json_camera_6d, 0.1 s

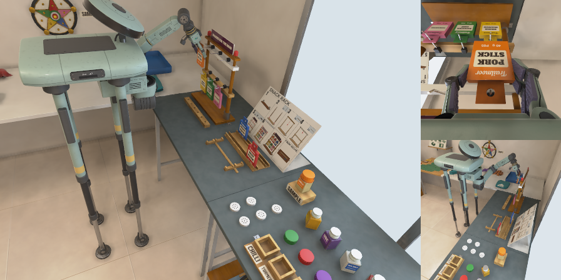R -55 -536 1669, 37 57 74, -44 -59 68, 79. Base. Camera 1772, 9 -78 -62
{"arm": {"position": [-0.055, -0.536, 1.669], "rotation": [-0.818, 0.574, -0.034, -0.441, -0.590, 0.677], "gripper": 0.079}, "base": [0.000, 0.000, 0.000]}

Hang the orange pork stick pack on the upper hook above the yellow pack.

{"arm": {"position": [-0.048, -0.536, 1.674], "rotation": [-0.814, 0.581, -0.025, -0.441, -0.590, 0.677], "gripper": 0.074}, "base": [0.000, 0.000, 0.000]}
